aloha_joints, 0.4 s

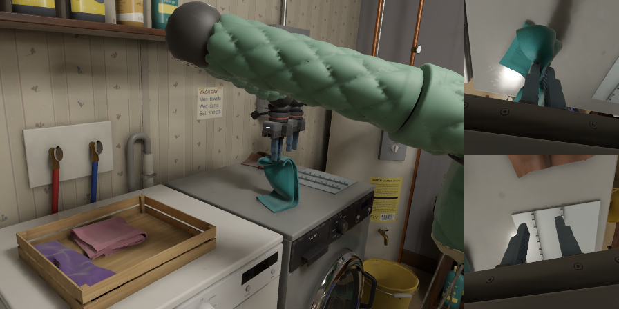R joints 93 51 -97 105 -89 85 -130, 776 -260 117, 0 0 -100, 6 -100 0, 38. L joints 109 30 -111 115 100 -73 81, 665 15 150, 0 0 -100, 1 -100 0, 9. Torso joints 654. Base. Camera 35 944 449, 64 -72 -26, -74 -67 4
[1.904, 0.524, -1.935, 2.000, 1.754, -1.282, 1.407, 0.08, 1.631, 0.888, -1.687, 1.830, -1.562, 1.484, -2.262, 0.34, 0.654, 0.000, 0.000, 0.000]

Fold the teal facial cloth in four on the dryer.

[1.869, 0.460, -1.944, 1.969, 1.726, -1.252, 1.449, 0.07, 1.631, 0.888, -1.687, 1.831, -1.562, 1.484, -2.262, 0.34, 0.653, 0.000, 0.000, 0.000]
